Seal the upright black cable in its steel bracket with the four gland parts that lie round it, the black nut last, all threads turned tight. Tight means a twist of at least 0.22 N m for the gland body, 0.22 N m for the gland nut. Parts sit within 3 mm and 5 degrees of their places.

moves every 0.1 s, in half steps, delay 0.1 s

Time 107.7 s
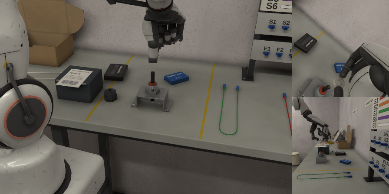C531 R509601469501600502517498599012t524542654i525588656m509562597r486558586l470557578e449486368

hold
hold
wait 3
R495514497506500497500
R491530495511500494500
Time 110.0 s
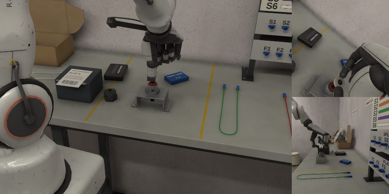C531 R508615470499600503517497599012t524542654i525588656m509562597r486558586l470557578e455487374

R500510498
R500522498
R500528498
R500524498
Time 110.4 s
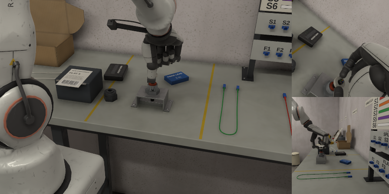C531 R508617470499600503517497599012t524542654i525588656m509562597r486558586l470557578e456488376

R500518498
R500512498
hold
hold
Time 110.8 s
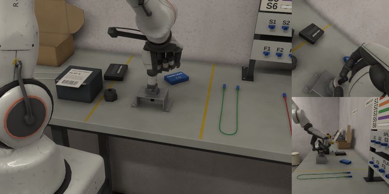C531 R508622470499600503517497599012t524542654i525588656m509562597r486558586l470557578e458488378

hold
Rt500501500i500499500
Rt500500499i500499500
Rt500499500i500501500
Rt500498500i500502500
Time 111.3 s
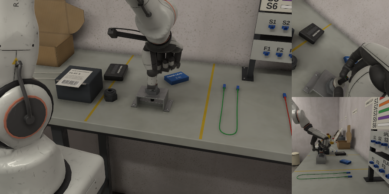C531 R508622470499600503517497599013t524541654i525589657m509562597r486558586l470557578e458488378

Rt500497500i500503499
Rt500497500i500503499
Rt500496500i499506500m500500503r500500503l500499502
Rm500500506
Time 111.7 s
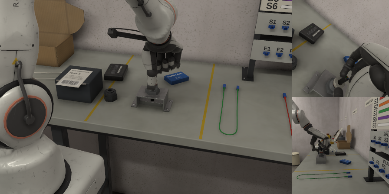C531 R508622470499600503517497599017t524539654i525592656m509562597r486558586l470557578e458488378

Rt500499500m500500506r500499505l500500502
Rm500500505r500500503l500500502
R500488500t500500501i500501500r500500503l500500502
R500468500t500499500r499500502l500500502
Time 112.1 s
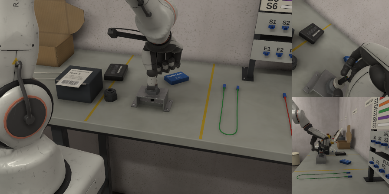C531 R508622470499600503517497599021t524536654i524596656m509562604r486557591l469556581e458488378

R500438500498500500500l501500502
R500412498r500500501
R496408499496500499500l501499502
R491430497
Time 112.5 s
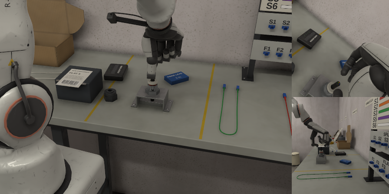C531 R508610470499600503517497599023t524535654i524597656m509562605r486557593l470556583e452487372

R492456499496500499500
R496482499
Rm500500501
hold
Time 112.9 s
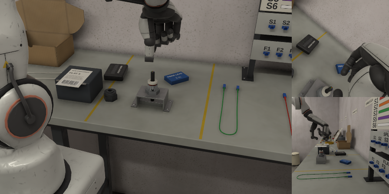C531 R507600470500600500517500599023t524535654i524597656m509562605r486557594l470555584e448486367

R500500498
Rt500500502i500502503m500500501
Rt500492512i500513514m499501516
Rt500477521i501531521m498516545
Rt499460519i506542516m499558565
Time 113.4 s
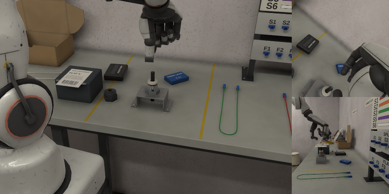C531 R507600470500600500517500599027t524533658i524602662m509561610r486557594l470555584e448486367

Rt500460508i507531506m501575553
Rt498473500i504518499m501560524
Ri505506499m501531502
Ri504503499m501516499
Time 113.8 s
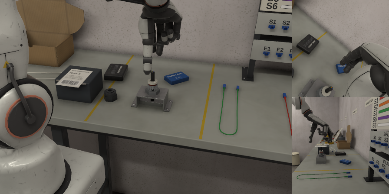C531 R507600470500600500517500599130t523488676i530645678m508633679r486557594l470555584e448486367

hold
hold
hold
hold
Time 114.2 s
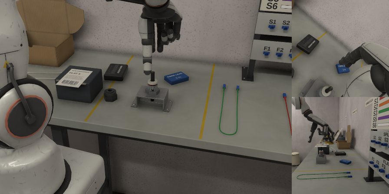C531 R507600470500600500517500599136t521485675i533643679m509649678r486557594l470555584e448486367

hold
R496498501t500510501i500499499m500495500
R490498502t500515501i500493499m500489500
R484500503500500502500t500515501i501494499m500488500
R480500503t500512500i501496498m500488500
R472500505500500502500t500512500i500494499m500488500
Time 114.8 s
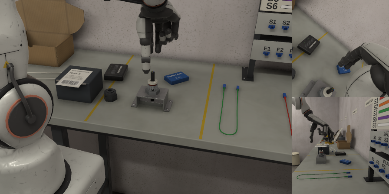C531 R505600470500600500517500599117t522499677i533635679m509639678r486557594l470555584e447486367

R466502506501500504500t500513500i500489500m500488500
R461506507t500512500i500489500m500488500
R455510508501500504500t500511500i500489500m500488500
R453514508501500504500t500508500i500489500m500488500
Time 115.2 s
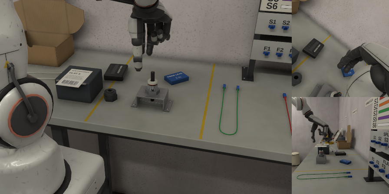C531 R498601472498600500517500599089t522514677i534625678m509624678r486557594l470555584e446486365

R455520508501500504500t500502500i500489500m500495500
R457524507501500504500t500501500i500495500m500495500
R459530507i500499500m500498500
R463534506503500504500t500509499i500497499m500494499r500500498l500500498
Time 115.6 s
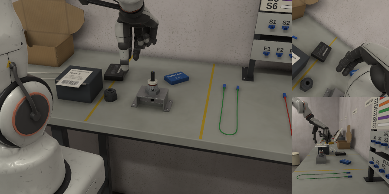C531 R488605474495600500517501599071t522520677i534612678m509614678r486557594l470555585e446486365

R466536506t499500500i500499500m500499500r499500500l501500500
R468538503t500507499i500495499m500496499r500500498l500500499
R474538504t500497500i500500501m500502500r500500501l500500501
R478538504500500502500i500501500
